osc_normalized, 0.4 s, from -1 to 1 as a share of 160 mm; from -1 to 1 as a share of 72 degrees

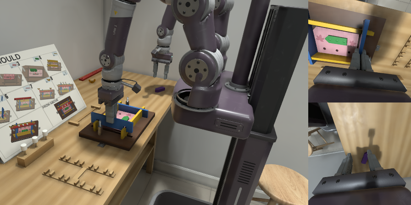R 301 -274 117, 0 0 -100, 100 1 0, 46. L 348 163 72, -1 1 -100, 1 100 1, 8. Base. Camera 5 811 494, 25 -87 -43, -94 -32 9

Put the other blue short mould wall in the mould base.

[0.000, 0.000, 0.000, 0.000, 0.000, 0.000, 0.03, 0.001, 0.006, -0.084, -0.022, 0.002, 0.001, 1.00, 0.000, 0.000, 0.000]
